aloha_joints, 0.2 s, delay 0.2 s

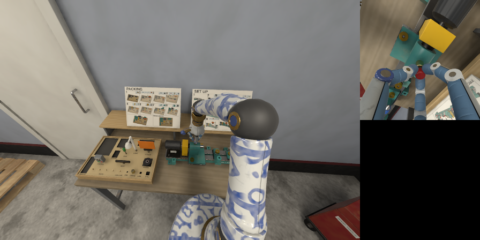R joints 0 25 15 103 -8 52 18, 505 93 214, 1 0 -100, 100 1 1, 10, tips 0 -12 145, 11 6 146, -13 8 146. Torso joints 581. Base. Head 4 42. Camera 24 157 812, 74 5 -67, 7 -100 0
[-0.005, 0.437, 0.255, 1.796, -0.138, 0.913, 0.313, 0.07, 0.000, -0.012, 0.145, 0.011, 0.006, 0.146, -0.013, 0.008, 0.146, 0.581, 0.000, 0.000, 0.000, 0.068, 0.733]

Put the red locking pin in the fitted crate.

[-0.003, 0.426, 0.257, 1.787, -0.134, 0.933, 0.310, 0.22, 0.000, 0.017, 0.126, -0.024, -0.014, 0.113, 0.023, -0.013, 0.114, 0.581, 0.000, 0.000, 0.000, 0.068, 0.733]
